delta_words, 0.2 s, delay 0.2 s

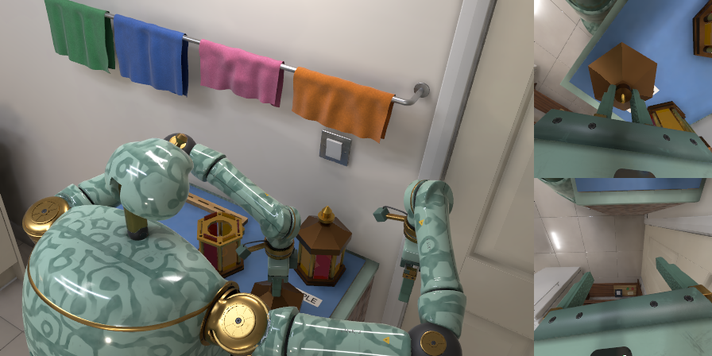R 334 845 799, 1 100 0, 33 0 94, 110. L 61 1000 900, 1 100 0, 1 0 100, 26. Base. Camera 1119, 2 60 80, 100 -4 0

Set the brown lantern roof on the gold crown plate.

R right 0 tipaway 0 L left 45 up 78 away 55 cw 11 tipleft 1 close 11 B500500500
